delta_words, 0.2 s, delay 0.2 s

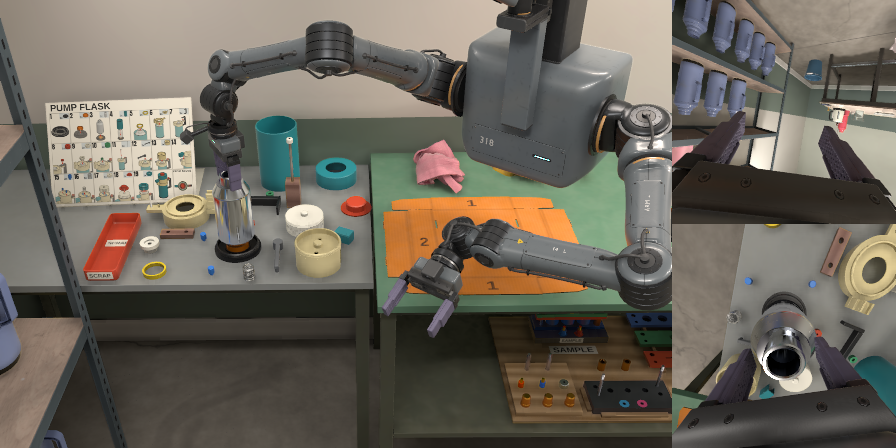R -291 915 1538, 0 100 0, -48 0 88, 76. L 119 952 1049, -57 39 -73, 79 0 -62, 94. Base. Camera 1876, -2 57 82, 100 3 0

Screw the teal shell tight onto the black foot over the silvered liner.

R up 8 tipaway 0 open 8 L right 0 B500500500
